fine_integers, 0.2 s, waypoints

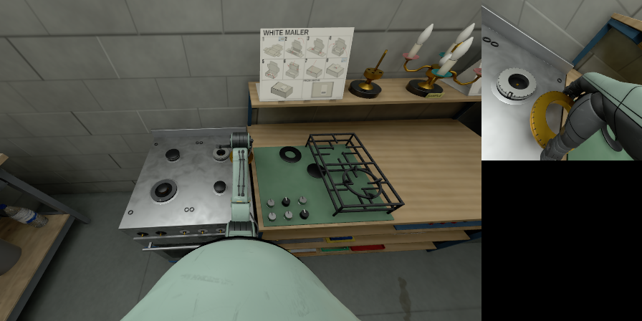R 720 -15 951, 2 -1 -100, 98 -18 2, 115, tips 19 -14 147, 27 127 148, 5 125 149, -16 121 146. Base. Head -1 50. Camera 108 -2 1641, 64 -1 -77, -2 -100 0
72024,-1497,95121,23956,20025,116,11520,1907,-1405,14709,2723,12692,14836,529,12506,14941,-1592,12137,14554,0,0,0,-186,8743

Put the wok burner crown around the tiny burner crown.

69805,3627,95362,24687,19208,1,10546,1968,1423,15191,2638,10867,15265,538,11630,15028,-1596,12146,14562,-1,0,-2,-188,8744
